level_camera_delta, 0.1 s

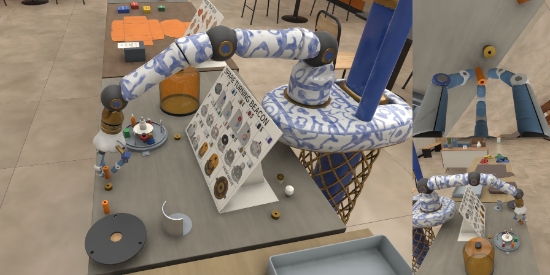R -288 682 728, -22 97 -8, -95 -23 -21, 29, tips 0 -22 146, 20 11 146, -20 11 146. Base. Camera 722, 2 60 80, 100 -4 0

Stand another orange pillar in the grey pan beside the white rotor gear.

R500502500500500500499t500500500i500500500m501500500 B500500500
